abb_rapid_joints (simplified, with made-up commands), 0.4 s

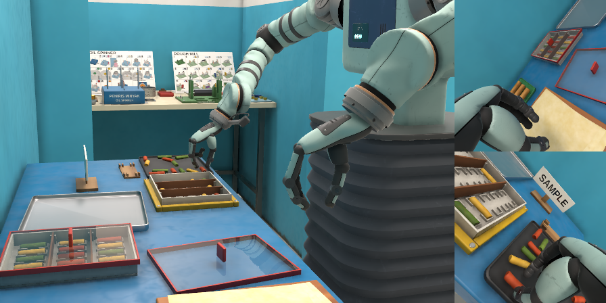R joints 23 75 -63 118 25 -53 95, 368 -320 824, 0 0 -100, 100 1 0, 8, tips 12 25 104, 13 54 105, 5 37 62. L joints 14 103 -41 117 71 -27 41, 387 429 963, 0 0 -100, -98 17 0, 22, tips 13 -22 105, 17 -56 105, 3 -57 105. Torso joints 325. Base. Camera 673 1021 1166, -26 -94 -22, -96 26 2
T_ROB_R: MoveAbsJ [22.9,74.8,-63.3,117.8,24.8,-53.3,95.1], v10, fine, tool0;
T_ROB_R: g_MoveTo 8.0;
T_ROB_R: Set_thumb [12.4,24.7,104.3];
T_ROB_R: Set_index [12.7,53.7,105.0];
T_ROB_R: Set_middle [5.2,36.9,62.1];
T_ROB_L: MoveAbsJ [14.1,102.6,-41.4,116.6,71.1,-26.7,41.5], v10, fine, tool0;
T_ROB_L: g_MoveTo 21.6;
T_ROB_L: Set_thumb [12.8,-22.2,104.6];
T_ROB_L: Set_index [17.5,-56.1,105.5];
T_ROB_L: Set_middle [3.5,-56.7,105.4];
Set_torso [324.9];
Set_base [0.0,0.0,0.0];

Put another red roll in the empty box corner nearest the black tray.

T_ROB_R: MoveAbsJ [22.5,73.9,-63.5,116.5,23.7,-52.4,94.7], v20, fine, tool0;
T_ROB_R: Set_thumb [12.5,24.7,104.3];
T_ROB_R: Set_index [13.1,53.6,105.1];
T_ROB_R: Set_middle [5.2,36.9,62.2];
T_ROB_L: MoveAbsJ [14.1,102.6,-41.4,116.7,71.1,-26.7,41.6], v10, fine, tool0;
T_ROB_L: g_MoveTo 22.2;
T_ROB_L: Set_thumb [12.8,-21.7,104.9];
T_ROB_L: Set_index [17.5,-56.2,105.5];
T_ROB_L: Set_middle [3.5,-57.1,105.3];
Set_base [0.0,-0.1,0.0];
